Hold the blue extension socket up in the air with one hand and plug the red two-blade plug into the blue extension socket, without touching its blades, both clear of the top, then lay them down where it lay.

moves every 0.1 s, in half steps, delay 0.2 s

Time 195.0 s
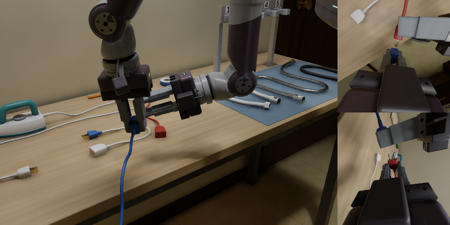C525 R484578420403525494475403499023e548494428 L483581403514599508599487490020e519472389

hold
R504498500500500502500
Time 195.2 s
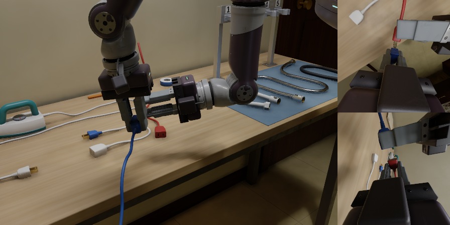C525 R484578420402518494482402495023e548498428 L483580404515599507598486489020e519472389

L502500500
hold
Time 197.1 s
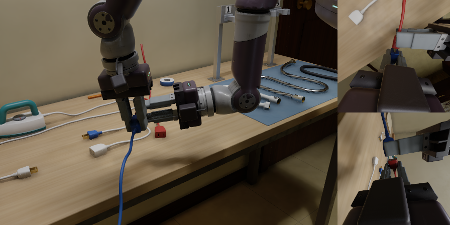C525 R484579416401516495485401494023e551501425 L483581404516599506598485489020e519472390

R499498486
R499498482 L504496506
R499498484 L504496508
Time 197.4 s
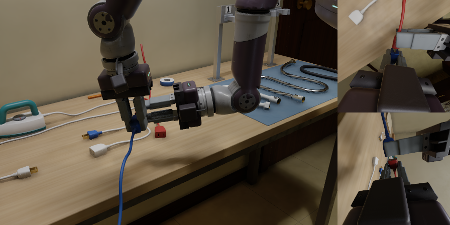C525 R484579415401516495485401494023e551501425 L483581404516599506598485489020e519472390

R499498484 L505496510
R497498482 L505496514
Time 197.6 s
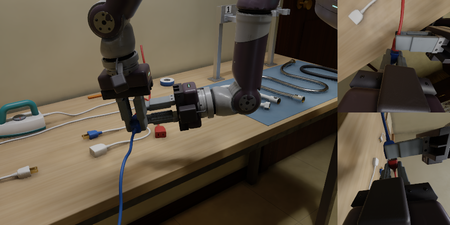C525 R484579414401516496485401494023e551501424 L483580404516599506598485489020e519472390

R497498480
R497496480 L503494516
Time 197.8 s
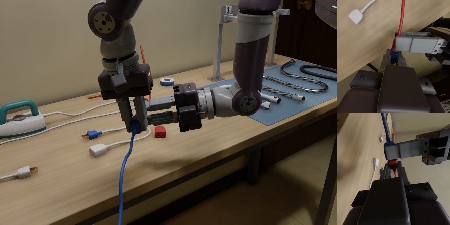C525 R484579414401516496485401494023e552501423 L483581403516599505598485489020e519472390

R497496482 L503494516
R497496480
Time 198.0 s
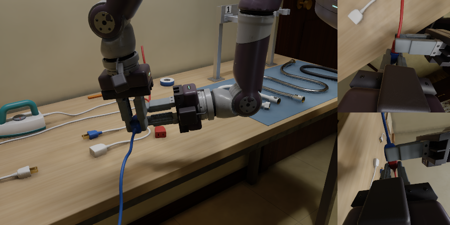C525 R484579413401516497485401494023e552502423 L483581404516599505598485489020e519472390

L505494518
hold
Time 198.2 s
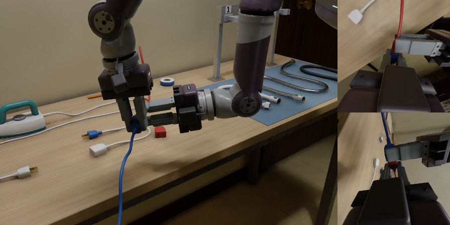C525 R484579413401516497484401494023e552502422 L483581404516599505598485489020e519473390

hold
L503494518
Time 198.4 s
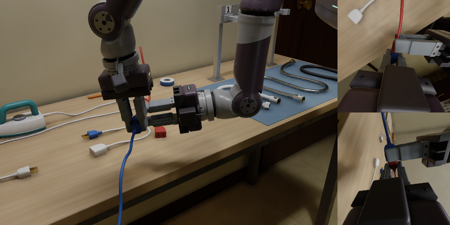C525 R484579413401516498484401494023e552502422 L483581404516599505598485489020e519472390

hold
R497496478
R497496476
L503492520
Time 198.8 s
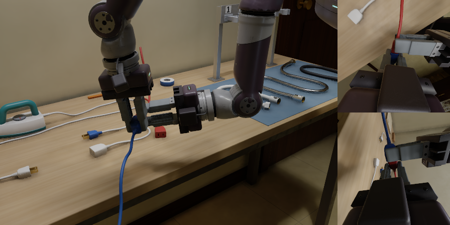C525 R484579413401516498484401494023e552502422 L483581404516599505598485489020e519473390

R497494474 L503492522
hold
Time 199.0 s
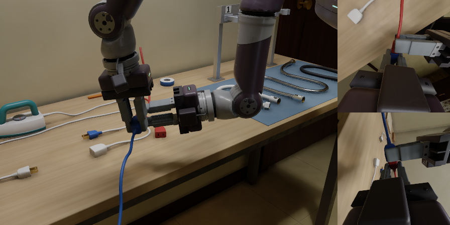C525 R484579413401516498484401494023e552502422 L483581403516599504598485489020e519473390

hold
hold
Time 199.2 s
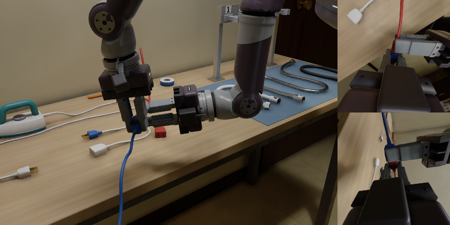C525 R484579413401516499484401494023e552502422 L483581403516599504598485489020e519473390

R497494486 L503494516
R498494498 L503494512
R500494504 L502494506
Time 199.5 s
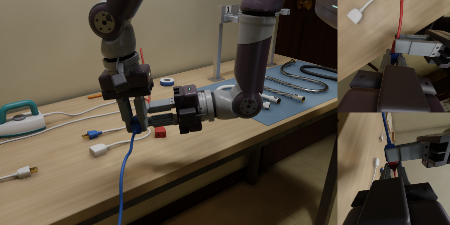C525 R484579413401516499484401494023e553502422 L483581403516599504598485489020e519473390

R500494508 L502496502
R502496508
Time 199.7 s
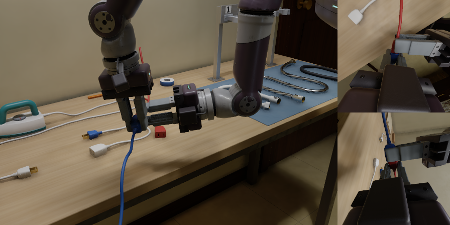C525 R484579413401516496484401493023e552502423 L483581404516599505598485489020e519472390

R502498508
hold
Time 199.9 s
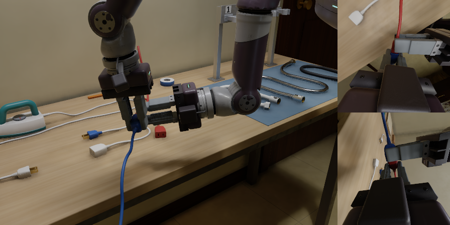C525 R484579413401516494485401493023e551501424 L483580404516599506598485489020e519472390

hold
hold
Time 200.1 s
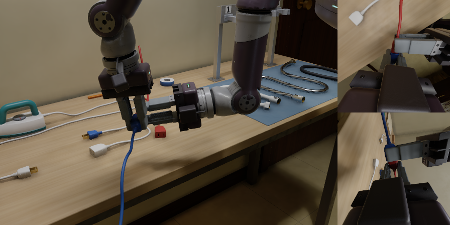C525 R484579413401516494485401493023e551501424 L483580404516599507598485489020e519472390

hold
R502498502498502500532
R502498500
R502498498
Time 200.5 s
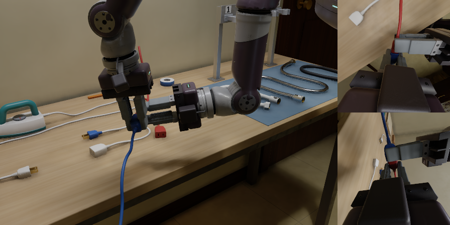C525 R484579413401516494485401493024e551501424 L483580404516599507598485489020e519472390

L502498500
hold
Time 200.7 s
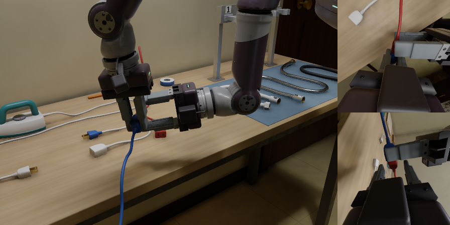C525 R484579413401516495484401494055e551501424 L483580404516599506598485489020e519472390

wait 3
R514496501 L482502503500500504500
R528492503 L462512504498500508500
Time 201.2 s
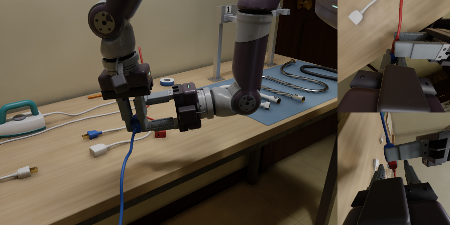C525 R484579413401516495485401494055e551501423 L483580404516599506598485489020e519472390

R540490502 L454536504499498512500
R546488504 L456558506497498516500
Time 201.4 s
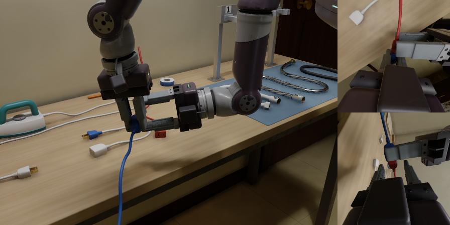C525 R485578413401516495484401494055e552501423 L481581404515599506598486489020e519473390

R548484504 L468572506497498518500
R546480504 L482574505497498516500
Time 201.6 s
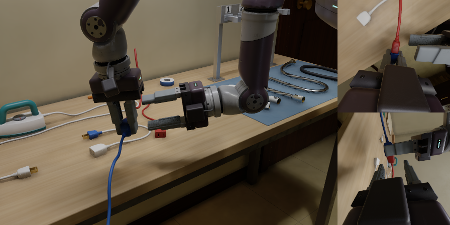C525 R489578413401516495484401494055e553499422 L476584404512599506599489489020e518479390

R538480504 L492564502499500512500
R528482503 L496550502500500508500
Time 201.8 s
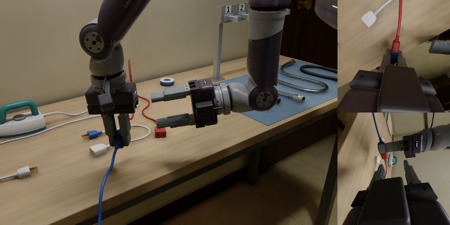C525 R494576414401516494484401494055e555497420 L472592405506600504599494490020e518487390

R518484501 L498538502
R512486501 L500528502
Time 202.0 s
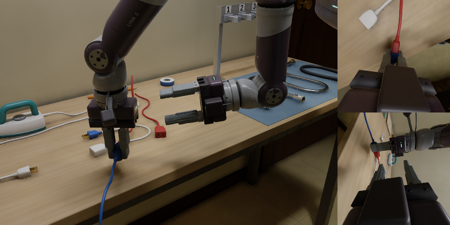C525 R498574414401516494484401494055e557495418 L471600405502600503600498490020e519494391

R508488502 L502516502
R506492502 L502508500
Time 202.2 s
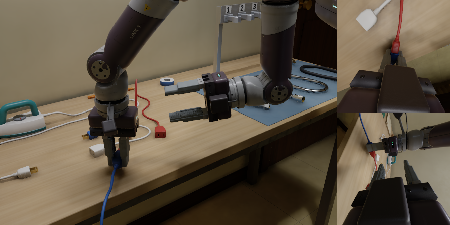C525 R500572414401516495484401494055e558494417 L471604405501600504600499491020e519499391

L502504500
hold
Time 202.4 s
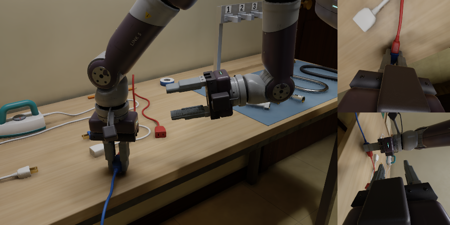C525 R501571414401516495484401494055e558493417 L471607405501600504600500491020e520502391

L502498502498500502500
hold
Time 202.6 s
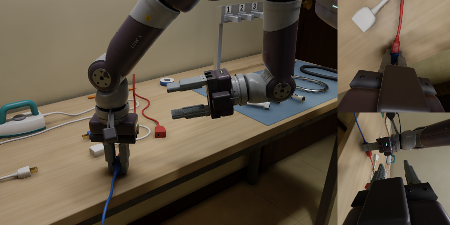C525 R501571414401516495484401494055e558493417 L471607405501600504600500491020e520503390

hold
hold
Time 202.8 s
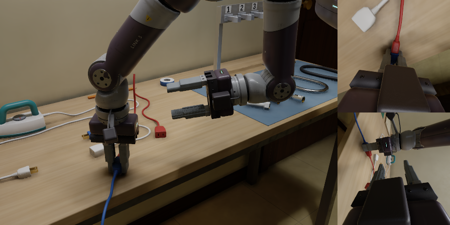C525 R501571414401516495485401494055e558493417 L471608405500600504600500491020e520503391

L502496500500500500530
hold
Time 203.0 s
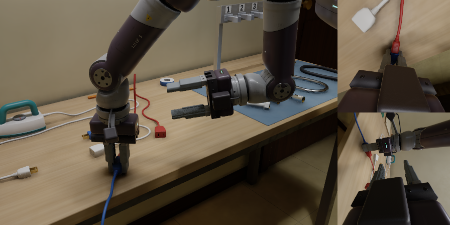C525 R501571414401516495485401494055e558493417 L471608405500600503600501491020e520502391

hold
hold
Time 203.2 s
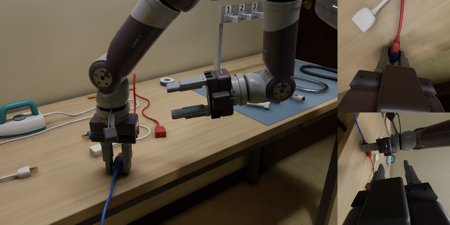C525 R501571414401516495485401494055e558493417 L471607405500600503600501491046e520502391

hold
hold
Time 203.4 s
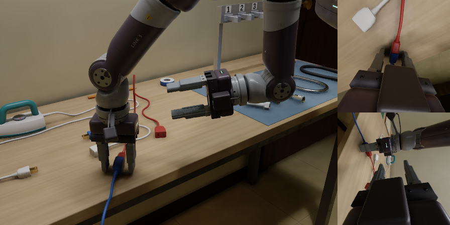C525 R501571414401516495485401494055e558493417 L471607405500600503600501491050e520502391

hold
hold
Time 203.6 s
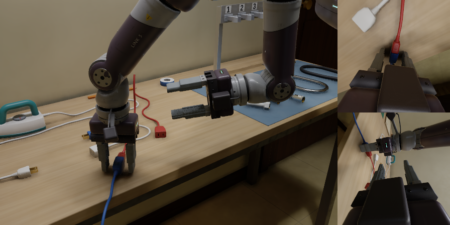C525 R501571414401516495485401494055e558493417 L471607405500600503600500491050e520502391

hold
hold
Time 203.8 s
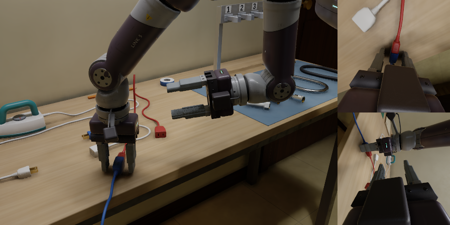C525 R501571414401516495485401494055e558493417 L471607405500600503600500491050e520502391

L504476502
L502454502
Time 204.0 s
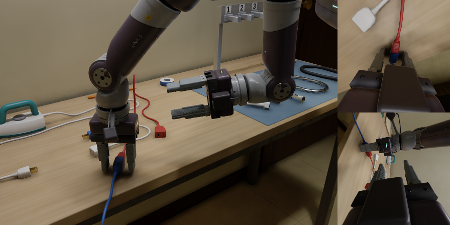C525 R501571414401516495485401494055e558493417 L471607405500600503600500491050e520502391

L500430502
L502420500
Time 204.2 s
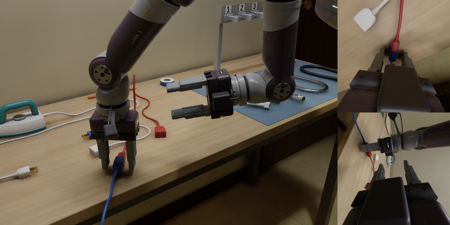C525 R501571414401516495485401494055e558493417 L471604405500600503600501491050e520500391

L502422500
L502436500
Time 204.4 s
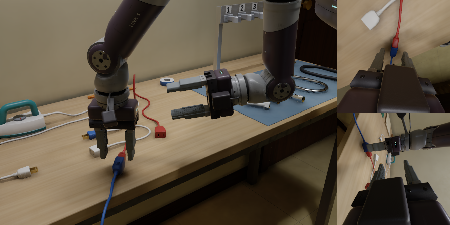C525 R501571414401516495485401494055e558493417 L471597405499600503600501491050e519492391

L502462502
L502486502
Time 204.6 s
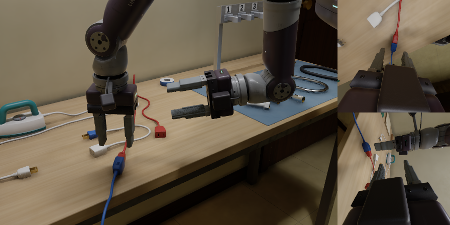C525 R501571414401516495485401494055e558493417 L471589405499600503600501491050e519484391

hold
hold
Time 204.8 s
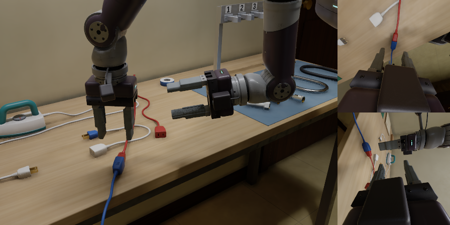C525 R501571414401516495485401494055e558493417 L471586405499600503600501491050e519480391

hold
hold
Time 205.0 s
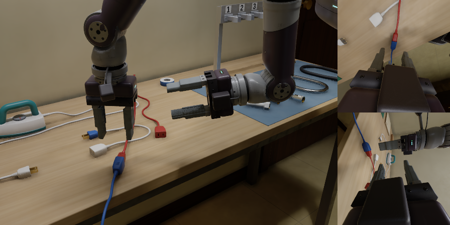C525 R501571414401516495485401494055e558493417 L471586405500600503600501491050e519480391

hold
hold
